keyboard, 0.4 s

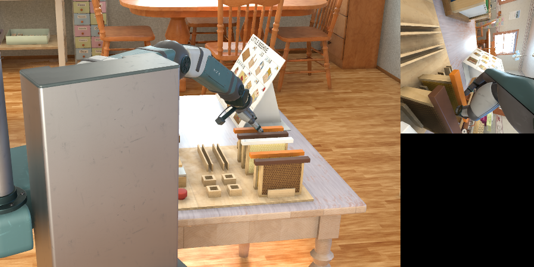R 193 680 1781, 64 76 12, -19 0 98, 18, tips 15 24 124, 15 69 126, 6 44 74. Base. Camera 804, 1 37 93, 100 -2 0

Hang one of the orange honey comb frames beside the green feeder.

> f2 x5 thumb 0 6 0 index 0 -6 0
